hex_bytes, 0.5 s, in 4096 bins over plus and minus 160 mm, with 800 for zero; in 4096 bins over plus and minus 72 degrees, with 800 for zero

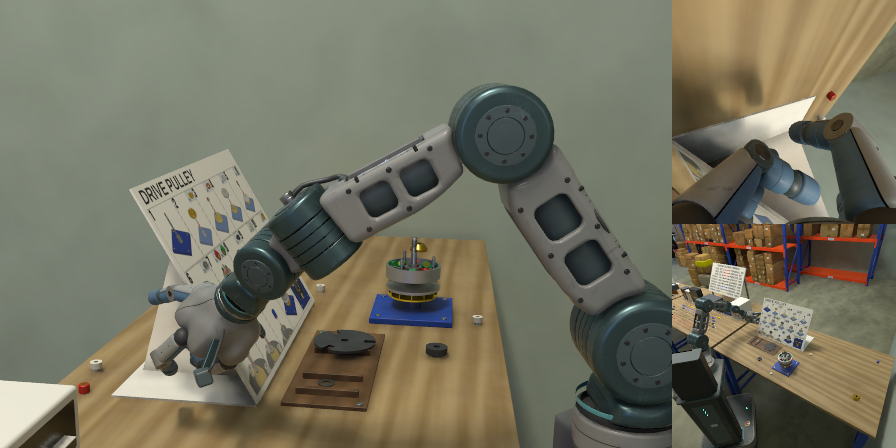R -197 399 994, -50 68 53, -47 -73 50, 53, tips 0 29 121, 20 0 158, 0 100 154, -20 0 157. Base. Camera 473, 0 21 98, 100 -1 0

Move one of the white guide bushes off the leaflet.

66D8AF8BA800800800AC180080080080080080080080080081C800800800800800
